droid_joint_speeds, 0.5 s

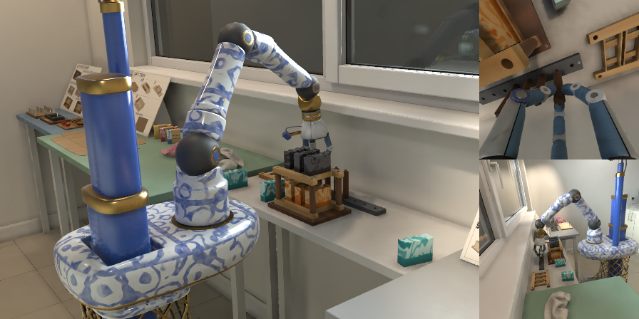R joints -29 34 -19 95 12 45 -32, 572 128 103, 15 0 -99, 78 61 12, 12, tips 0 -14 146, 12 6 146, -13 8 146. Torso joints 457. Base. Camera -615 -1195 627, 53 80 -27, 82 -57 -5

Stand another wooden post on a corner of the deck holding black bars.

[-0.26, -0.49, -0.07, 0.13, -0.22, 0.35, 0.28, 0.88, 0.000, 0.013, -0.011, -0.015, -0.008, -0.019, 0.014, -0.010, -0.017, 0.000, 0.000, 0.000, 0.000]
